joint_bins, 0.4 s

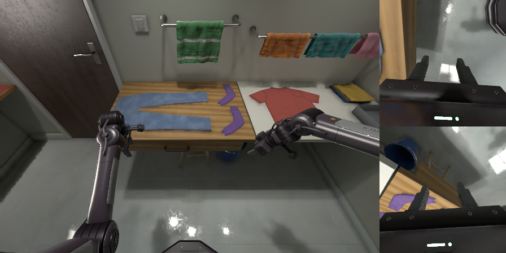R joints 85 63 -108 93 -47 -2 70, 542 -301 880, 29 20 -94, -74 66 -8, 55. L joints 16 2 6 91 5 -103 84, 542 281 877, 9 1 -100, -99 -8 -9, 55. Torso joints 778. Base. Head 0 48. Camera 135 -1 1487, 67 0 -75, 0 -100 0

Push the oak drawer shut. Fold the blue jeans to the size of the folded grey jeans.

123 127 133 126 128 127 126 128 128 128 127 126 130 130 126 127 141 128 128 128 128 128
